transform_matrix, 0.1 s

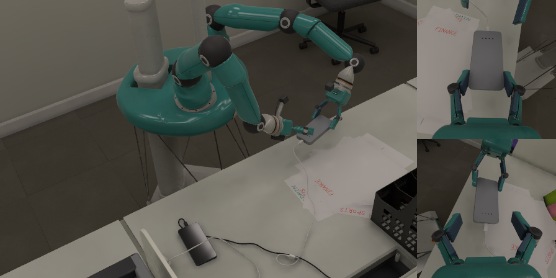R 465 -236 129, 58 61 -54, 81 -51 30, 96. L 538 -147 99, -37 -55 -74, -83 56 0, 66. Camera 581 -1623 1276, -24 72 -65, 97 25 -8
right matrix: 0.092 0.806 0.584 0.465 0.606 -0.511 0.609 -0.236 0.790 0.298 -0.536 0.129; gripper: 0.096
left matrix: -0.413 -0.830 -0.375 0.538 -0.617 0.557 -0.555 -0.147 0.670 0.002 -0.743 0.099; gripper: 0.066

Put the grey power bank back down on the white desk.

right matrix: 0.138 0.816 0.561 0.471 0.601 -0.520 0.607 -0.230 0.787 0.253 -0.562 0.131
left matrix: -0.411 -0.830 -0.376 0.538 -0.615 0.557 -0.558 -0.147 0.673 0.002 -0.740 0.100; gripper: 0.055
